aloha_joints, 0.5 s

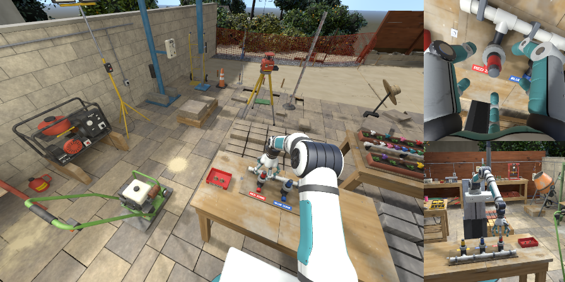R joints -12 58 74 0 47 137, 696 134 157, 1 0 -100, -57 -82 0, 98, tips 0 -58 147, 54 -18 147, 34 46 147, -33 46 146, -54 -17 147. Torso joints 893. Base. Camera 20 220 981, 67 28 -69, 39 -92 0
[-0.207, 1.011, 1.296, -0.003, 0.826, 2.391, 0.62, 0.000, -0.058, 0.147, 0.054, -0.018, 0.147, 0.034, 0.046, 0.147, -0.033, 0.046, 0.146, -0.054, -0.017, 0.147, 0.893, 0.000, 0.000, 0.000]

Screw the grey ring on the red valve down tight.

[-0.230, 0.711, 1.610, 0.005, 0.817, 2.173, 0.70, 0.000, -0.063, 0.147, 0.060, -0.020, 0.147, 0.037, 0.051, 0.147, -0.037, 0.051, 0.146, -0.060, -0.019, 0.147, 0.893, 0.000, 0.000, 0.000]
